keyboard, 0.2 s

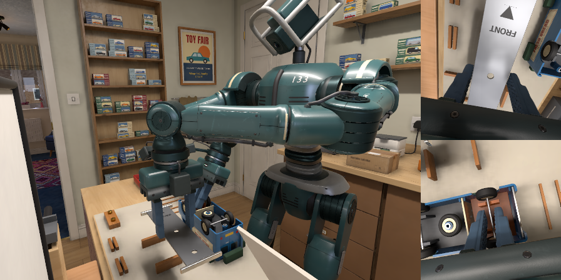R -44 310 615, -42 87 -27, -54 0 84, 13. L -73 257 417, 1 100 -2, 84 0 54, 52. Base. Camera 390, 0 21 98, 100 2 0

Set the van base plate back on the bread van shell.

L> x40
